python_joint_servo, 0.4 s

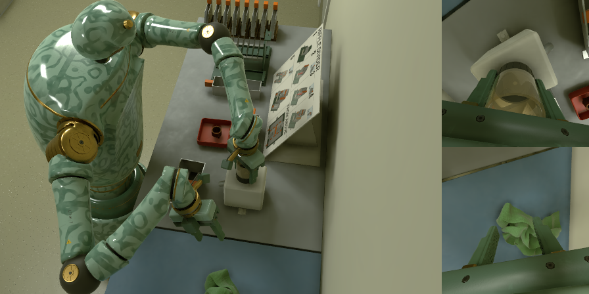R joints 61 68 -35 132 111 -127 -172, 470 -334 176, 39 -9 -92, 92 -2 39, 54. L joints 120 -11 -116 65 142 -86 142, 528 -91 132, 2 1 -100, -75 66 -1, 57. Torso joints 223. Base. Camera 616 -854 1238, -13 60 -79, 98 18 -2
right.servo_j([1.059, 1.182, -0.613, 2.310, 1.931, -2.213, -3.008])
right.gripper.move(0.054)
left.servo_j([2.094, -0.193, -2.020, 1.137, 2.480, -1.500, 2.476])
left.gripper.move(0.057)
torso.move(0.223)
base.move(0.000, 0.000, 0.000)

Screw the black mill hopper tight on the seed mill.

right.servo_j([1.059, 1.182, -0.613, 2.311, 1.932, -2.213, -3.007])
left.servo_j([2.082, -0.186, -1.998, 1.140, 2.462, -1.517, 2.397])
left.gripper.move(0.051)
